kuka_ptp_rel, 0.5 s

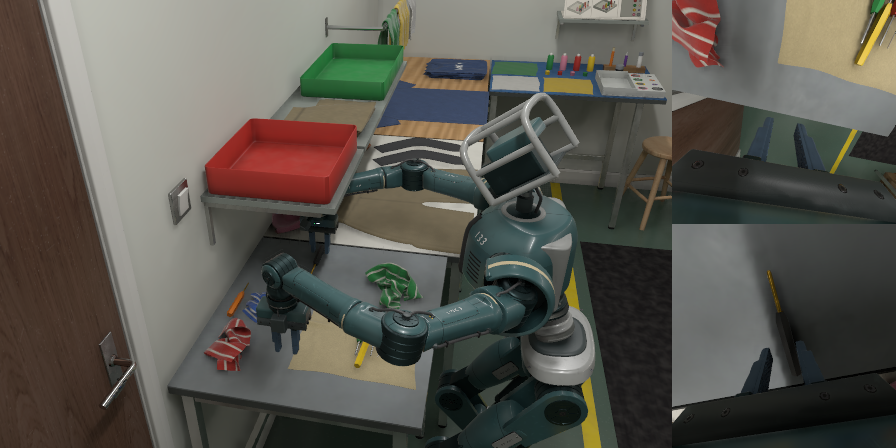R joints 87 31 -90 59 -91 88 -61, 599 -244 40, 0 1 -100, 100 -1 0, 34. L joints 106 50 -100 79 -80 95 -62, 527 330 149, 0 0 -100, -100 0 0, 30. Torso joints 296. Base. Camera 158 1337 1095, 21 -84 -51, -97 -22 -3

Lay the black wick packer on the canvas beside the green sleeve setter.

R: PTP_REL {A1 -0.19, A2 0.44, A3 0.02, A4 -1.58, A5 -0.02, A6 -0.17, A7 -2.57}
